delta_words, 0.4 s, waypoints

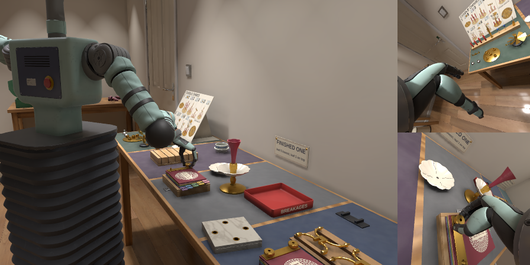R -44 421 1237, 0 100 0, 94 0 -34, 17, tips 14 24 104, 17 55 105, 4 52 105. L -682 184 1727, 0 100 0, -49 0 -87, 81, tips 13 10 103, 18 -89 104, 3 -90 105. Base. Camera 1289, 0 23 97, 100 0 0

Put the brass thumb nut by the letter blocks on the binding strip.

R right 1 near 1 ccw 3 open 4t500497500i500502500m500503500 L near 1 tipaway 0 B500500500
